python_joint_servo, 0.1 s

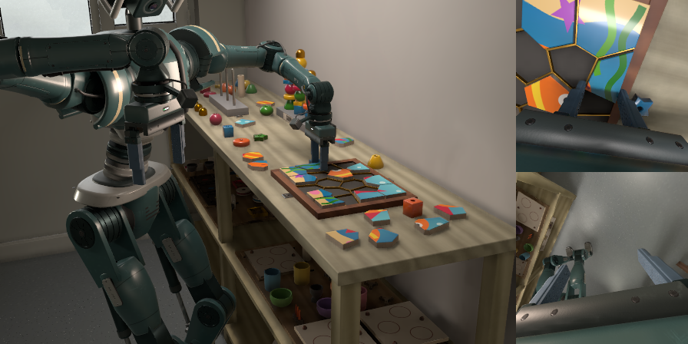R joints -9 109 20 113 -68 92 -152, 357 -394 260, 0 0 -100, 0 -100 0, 110. L joints 68 75 -84 114 -102 79 85, 378 347 35, -1 0 -100, -70 72 1, 52. Torso joints 433. Base. Camera 962 -1209 597, -42 84 -33, 90 44 -3
right.servo_j([-0.152, 1.904, 0.354, 1.973, -1.192, 1.612, -2.645])
right.gripper.move(0.110)
left.servo_j([1.186, 1.302, -1.473, 1.995, -1.776, 1.373, 1.482])
left.gripper.move(0.052)
torso.move(0.433)
base.move(0.000, 0.000, 0.000)

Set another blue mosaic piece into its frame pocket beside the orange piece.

left.gripper.move(0.062)
